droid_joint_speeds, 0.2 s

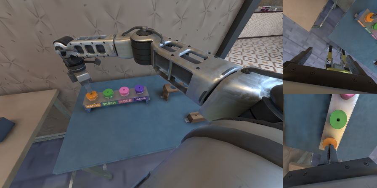R joints 91 6 -98 53 -84 85 -50, 560 -42 144, 0 0 -100, -99 -10 0, 5. L joints 130 49 -101 112 122 -99 63, 356 188 351, 0 0 -100, 0 -100 0, 110. Torso joints 439. Base. Head -35 46. Camera 104 -46 494, 57 -40 -72, -57 -82 0

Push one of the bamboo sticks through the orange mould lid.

[0.06, 0.04, 0.01, 0.10, 0.00, 0.02, 0.06, 0.67, 0.01, 0.01, 0.01, 0.02, 0.01, 0.00, 0.02, 0.00, 0.000, 0.000, 0.000, 0.00, 0.00, 0.00]
